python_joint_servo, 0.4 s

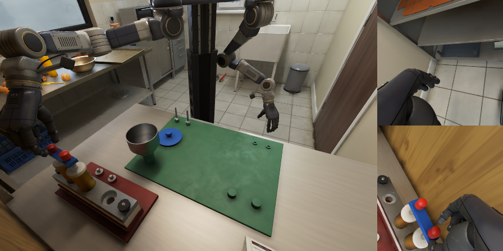R joints 79 85 -73 58 83 -65 -11, 515 -614 1039, 0 -1 -100, 98 -21 1, 18, tips 15 23 124, 16 70 125, 6 43 74, -10 41 66, -22 40 59. L joints 17 -34 14 101 26 -48 -42, 217 284 653, -21 0 -98, -98 0 21, 96, tips 15 12 123, 21 -106 124, 4 -106 125, -13 -107 122, -28 -104 102. Torso joints 591. Base. Camera 898 -341 1321, -76 17 -63, 26 96 -6
right.servo_j([1.371, 1.488, -1.274, 1.016, 1.447, -1.132, -0.195])
right.gripper.move(0.018)
right.move_thumb(0.015, 0.023, 0.124)
right.move_index(0.016, 0.070, 0.125)
right.move_middle(0.006, 0.043, 0.074)
right.move_ring(-0.010, 0.041, 0.066)
right.move_little(-0.022, 0.040, 0.059)
left.servo_j([0.303, -0.597, 0.244, 1.763, 0.457, -0.829, -0.728])
left.gripper.move(0.096)
left.move_thumb(0.015, 0.012, 0.123)
left.move_index(0.021, -0.106, 0.124)
left.move_middle(0.004, -0.106, 0.125)
left.move_ring(-0.013, -0.107, 0.122)
left.move_little(-0.028, -0.104, 0.102)
torso.move(0.591)
base.move(0.000, 0.000, 0.000)

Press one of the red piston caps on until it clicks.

right.servo_j([1.375, 1.524, -1.282, 1.060, 1.387, -1.140, -0.015])
right.gripper.move(0.008)
right.move_thumb(0.015, 0.031, 0.124)
right.move_index(0.016, 0.062, 0.125)
right.move_middle(0.006, 0.044, 0.074)
right.move_little(-0.021, 0.039, 0.060)
